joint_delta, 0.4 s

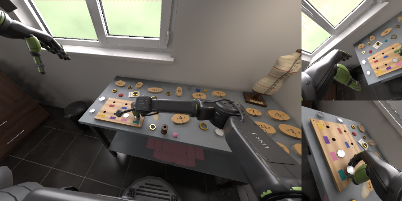R joints 78 4 -92 94 -135 70 -114, 452 141 38, -1 0 -100, 86 51 0, 25, tips 15 26 124, 23 65 125, 6 67 125, -10 43 56, -22 42 51. L joints 114 76 -70 99 88 -98 22, 424 419 360, 0 0 -100, -100 0 0, 96, tips 15 12 123, 21 -106 124, 4 -106 125, -13 -107 122, -28 -104 102. Torso joints 318. Base. Head 7 45. Camera 103 13 529, 70 9 -70, 13 -99 0

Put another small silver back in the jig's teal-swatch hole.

R495500495498493494503485t500509498i500497499m500495498r500500500l500500500 B500500500
